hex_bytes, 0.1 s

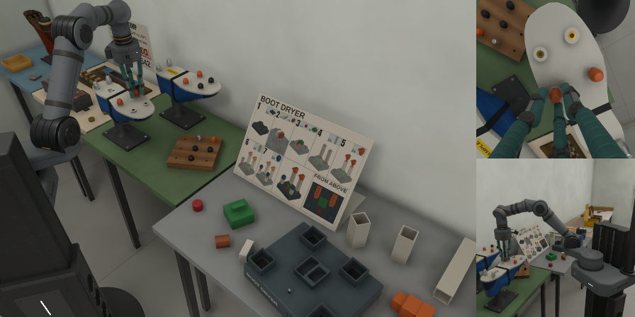R -420 745 1296, 0 100 0, -48 0 -88, 30. Base. Camera 992, -3 65 76, 100 4 0

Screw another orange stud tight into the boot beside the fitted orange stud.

8008008007EA8065E1DBA800800800
